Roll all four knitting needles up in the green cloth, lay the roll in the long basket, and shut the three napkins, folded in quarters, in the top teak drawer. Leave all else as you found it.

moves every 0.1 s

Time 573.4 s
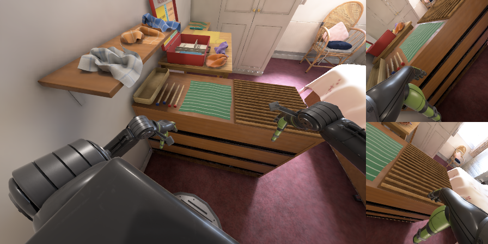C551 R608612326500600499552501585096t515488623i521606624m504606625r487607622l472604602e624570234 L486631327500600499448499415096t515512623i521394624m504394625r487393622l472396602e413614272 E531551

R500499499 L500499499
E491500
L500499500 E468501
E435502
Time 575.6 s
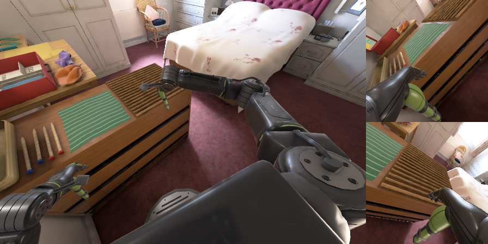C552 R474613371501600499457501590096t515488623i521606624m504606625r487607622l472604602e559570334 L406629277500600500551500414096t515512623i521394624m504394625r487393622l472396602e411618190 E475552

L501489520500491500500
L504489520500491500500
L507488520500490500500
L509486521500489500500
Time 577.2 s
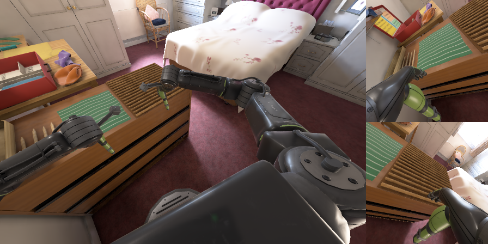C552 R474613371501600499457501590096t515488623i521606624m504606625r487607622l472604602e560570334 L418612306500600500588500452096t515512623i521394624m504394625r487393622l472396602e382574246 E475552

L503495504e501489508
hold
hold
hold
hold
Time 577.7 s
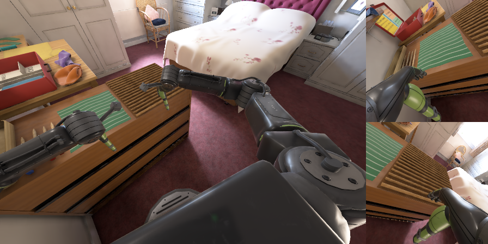C552 R474613371501600499457501590096t515488623i521606624m504606625r487607622l472604602e560570334 L419611307500600500589500454096t515512623i521394624m504394625r487393622l472396602e382571249 E475552

L501499499
hold
L501498498
hold
L500499499
hold
E501500
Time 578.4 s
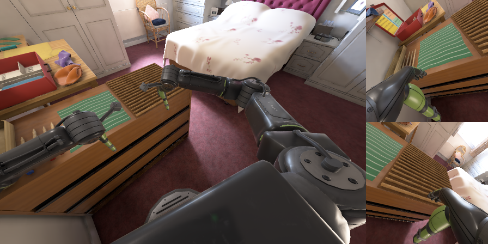C552 R474613371501600499457501590096t515488623i521606624m504606625r487607622l472604602e560570334 L419611307500600500589500454096t515512623i521394624m504394625r487393622l472396602e382572249 E475552

E514500
E542498
E575496
E602494
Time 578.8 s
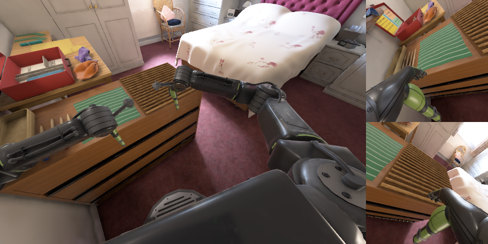C552 R489613372501600499467501594096t515488623i521606624m504606625r487607622l472604602e571570327 L429611314500600500584500446096t515512623i521394624m504394625r487393622l472396602e386572260 E480552

E612494
E602495
E574496
hold
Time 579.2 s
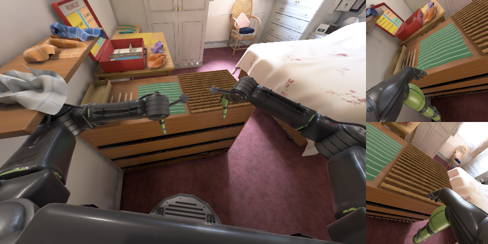C550 R553612365500600499512501599096t515488623i521606624m504606625r487607622l472604602e606569288 L472610340500600500551500414096t515512623i521394624m504394625r487393622l472396602e410571310 E508550

hold
hold
hold
hold
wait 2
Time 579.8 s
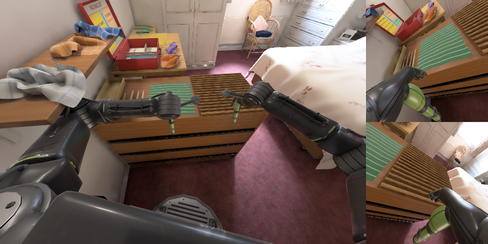C550 R566612359500600499521501598096t515488623i521606624m504606625r487607622l472604602e611570277 L483611341500600500543500410096t515512623i521394624m504394625r487393622l472396602e418571318 E512550

B502496500
B506486500
B512472500
B518460500
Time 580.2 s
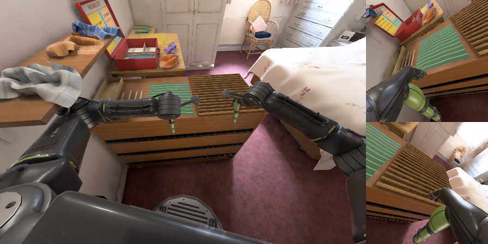C550 R569613360501600499521501598096t515488623i521606624m504606625r487607622l472604602e615571278 L486611342501600500543500410096t515512623i521394624m504394625r487393622l472396602e423572318 E512550

B522452499
B523449499
R499499500 B521454500
B517462500
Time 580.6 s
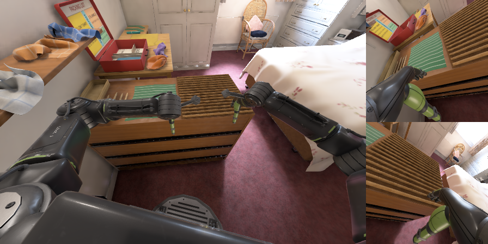C550 R565614359500600499521501598096t515488623i521606624m504606625r487607622l472604602e610571277 L483611341500600500543500410096t515512623i521394624m504394625r487393622l472396602e417572317 E512550

B511476500
B505490500
B506499506
B516501518
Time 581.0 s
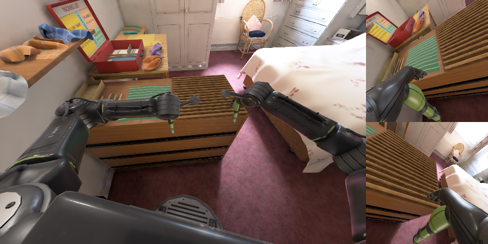C550 R560609359500600499521501598096t515488623i521606624m504606625r487607622l472604602e605567279 L478607341500600500543500410096t515512623i521394624m504394625r487393622l472396602e411568317 E512550

B528500531
B539500541
B548500549
B553501556
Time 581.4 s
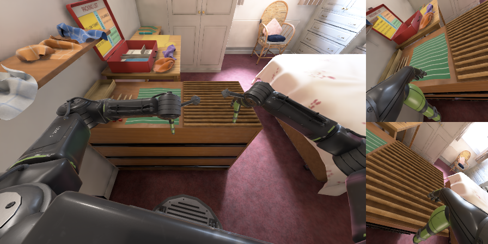C550 R565610358500600499520501598096t515488623i521606624m504606625r487607622l472604602e611568282 L483608339500600500544500410096t515512623i521394624m504394625r487393622l472396602e417569316 E512550

B555502559
B556502559
B553501556
B547501551
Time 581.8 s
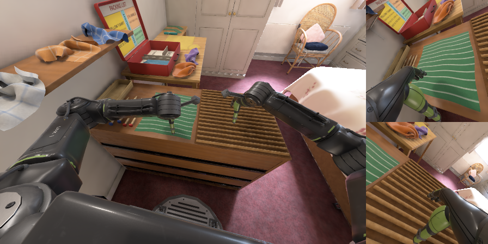C549 R561612366500600499518501598096t515488623i521606624m504606625r487607622l472604602e609569285 L480610346500600500545500411096t515512623i521394624m504394625r487393622l472396602e415570320 E512550

B539501542
B530500532
B518500520
B507500508
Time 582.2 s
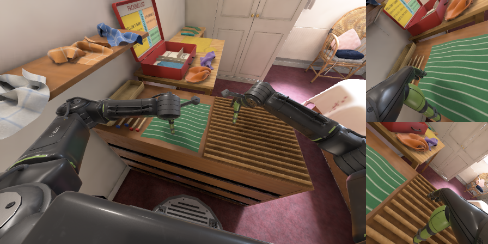C551 R565612358500600499522501598096t515488623i521606624m504606625r487607622l472604602e610569275 L482610341500600500542500409096t515512623i521394624m504394625r487393622l472396602e417570317 E512550

hold
hold
hold
hold
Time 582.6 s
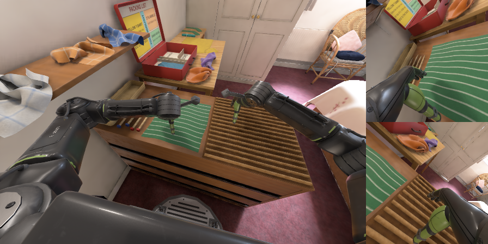C550 R566611358500600499522501597096t515488623i521606624m504606625r487607622l472604602e610569276 L483609341500600500542500409096t515512623i521394624m504394625r487393622l472396602e418570318 E512550

hold
hold
hold
hold
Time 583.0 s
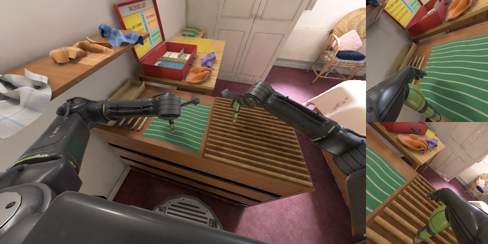C550 R565611358500600499522501598096t515488623i521606624m504606625r487607622l472604602e610569276 L483610341500600500542500409096t515512623i521394624m504394625r487393622l472396602e418570318 E512550

Li499500500m500508500r500502501
Li497500500m500530494r500525500l501510505
Li495500500m501552474r501555484l504540505
Lm502549454r502558458l507561483
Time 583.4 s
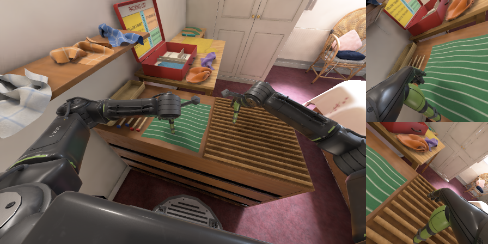C550 R565611358500600499522501597096t515488623i521606624m504606625r487607622l472604602e610569276 L483610341500600500542500409085t515512623i518395624m505429616r488425620l473413609e418570318 E512550

Li497500500m502527459r502535448l506549456
Lm501508477r501510464l503521458
Ll500503478
Ll500499492
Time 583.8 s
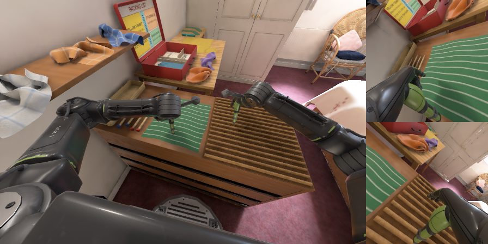C550 R565611358500600499522501598096t515488623i521606624m504606625r487607622l472604602e610569276 L483610341500600500542500409071t515512623i515395624m506456575r490460567l479462564e418570318 E512550

L499500500t500499500i500504501l500499496
L496501503502498501500t500493502i500511503m500500499r500500499l501499497
L491503507503496502500t500495501i500507501e498495500
L488505509504494503500t500491502i500506501e497487502
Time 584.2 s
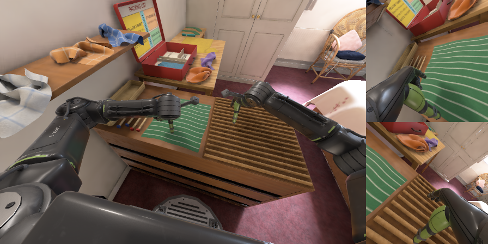C550 R565611358500600499522501598096t515488623i521606624m504606625r487607622l472604602e610569276 L482610342499600502544502410064t515508624i515402626m506456574r490460566l479461560e417570318 E512550

L487506511505493504500t500482503i500515502m500500497r500500497l500500498e496488502
L486506512506493504500t500496500i500503500m500500501r501500500l500501500e498488502
L485507513506493504500t500496498i500503495r500500501l500500501e498488502
L483507514506492504500t500498494i500500492m500500502e500488502
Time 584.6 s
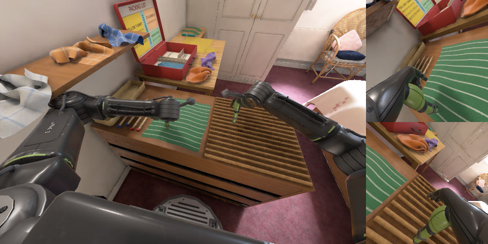C550 R565612358500600499522501597096t515488623i521606624m504606625r487607622l472604602e610569276 L475614348492599510553513416048t515497625i515412626m506456574r490460565l479461559e416564318 E512550

L483507514507492504500t500494497i500502500e502490502
L499499500500500500500t500484500i501515498m500500497r500500498l500500498
L499499500t501475500i502526495r500500497l501500497
R500499499 Lt502475498i503524492m500500497r500500497
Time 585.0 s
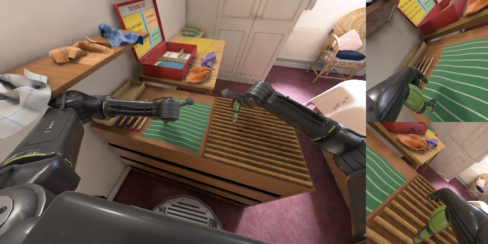C550 R565611358500600499522501598096t515488623i521606624m504606625r487607622l472604602e610569276 L474614349492599510553513416022t515480623i516429621m506456572r490460564l479461558e416564318 E512550

Li502511496m500500497r500500497l501499497
Lt501494498i500502499m500500497r500500497
L500499499t500497492i500500491m500500497r500500497l500500498
Lt500499485m500500497r500499497l500500498e500506499
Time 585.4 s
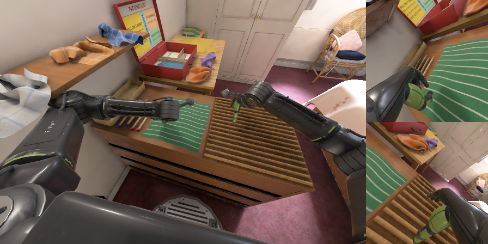C550 R565611358500600499522501598096t515488623i521606624m504606625r487607622l472604602e610569276 L474614349492599510553513416001t517464619i518440614m506456568r490460560l479460555e416564318 E512550

Li500499494m500500497l500500498e500510498
Lt500504494i500497500m500500497r500499497l500499498
Lt499505500m500500497l500499498
Lm500499498r500499498
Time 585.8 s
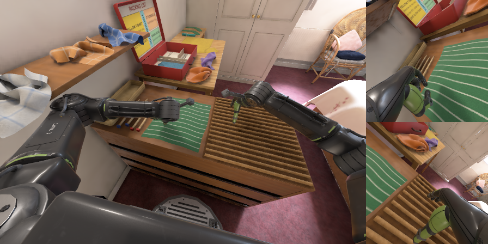C550 R566611358500600499522501597096t515488623i521606624m504606625r487607622l472604602e610569276 L475614349492599510553513416004t517466607i518438609m506456564r490459557l478459552e416566318 E512550

Lm500499498r500499499l500499499
Lr500499499l500499499
Lt500509499i499492499m500501511r500502510l501502508
Lt498519503i497481503r500502510e500505499
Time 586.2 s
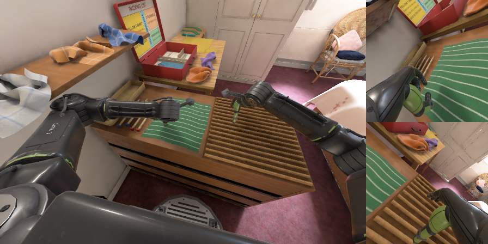C550 R565611358500600499522501597096t515488623i521606624m504606625r487607622l472604602e610569276 L475614349492599510553513416013t516473608i517433608m506457569r490460562l479460556e416566318 E512550

Lt497516504i497483504e501509498
Lt499511503
hold
hold
R500500499 L500500499
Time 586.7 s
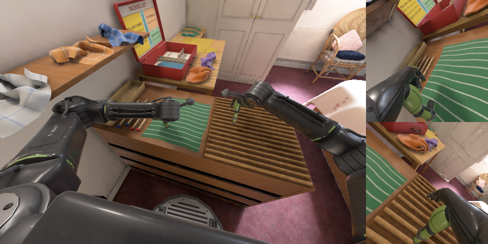C550 R565611358500600499522501598096t515488623i521606624m504606625r487607622l472604602e610569276 L475614349492599510553513416035t515488611i515419612m506456574r490460566l479461560e416569317 E512550

R500506499e500507500 L500506499e500509500
R500513499e500514501 L499513499e500516500
R500515499e499517501 L499515499e500517500
R500509500e499512500 L500510500e500512500
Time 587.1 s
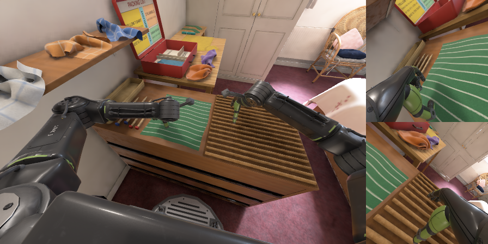C550 R564613360500600499522501598096t515488623i521606624m504606625r487607622l472604602e609570278 L473616350492599510554513417035t515488611i515419612m506456574r490460566l479461560e414570319 E512550

hold
L500500499
hold
hold
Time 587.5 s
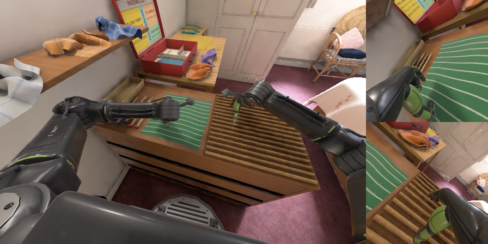C550 R564612360500600499522501598096t515488623i521606624m504606625r487607622l472604602e609570278 L473615350492599510554513417035t515488611i515419612m506456574r490460566l479461560e414570319 E512550

L498500506499500499500t500498498i500502497e497492501
L495500513498500498500t500497500i500503500e495486501
L493499519498500498500t501489498i502510498m500500498r500500498l500500498e492490499
R499499499 L493500521498501498500t501496496i501504497m500500501r499500500l500501500e493494498
